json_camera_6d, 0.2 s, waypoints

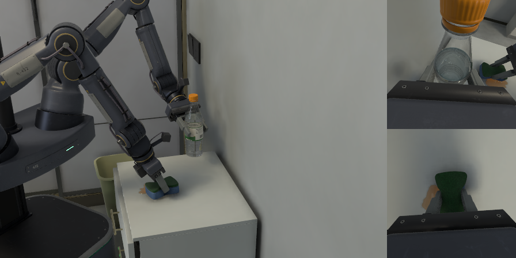R -102 177 1522, 37 75 55, 50 35 -80, 41. L 10 4 1612, 49 75 -45, -83 24 -51, 59. Camera 1291, -1 -91 -41
{"right": {"position": [-0.102, 0.177, 1.522], "rotation": [0.787, -0.566, 0.244, 0.496, 0.345, -0.797], "gripper": 0.041}, "left": {"position": [0.010, 0.004, 1.612], "rotation": [0.269, -0.623, -0.734, -0.830, 0.237, -0.505], "gripper": 0.059}}

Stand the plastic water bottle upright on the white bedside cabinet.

{"right": {"position": [-0.120, 0.165, 1.553], "rotation": [0.785, -0.570, 0.245, 0.501, 0.351, -0.791], "gripper": 0.038}, "left": {"position": [0.009, 0.003, 1.612], "rotation": [0.269, -0.623, -0.734, -0.830, 0.237, -0.506], "gripper": 0.053}}
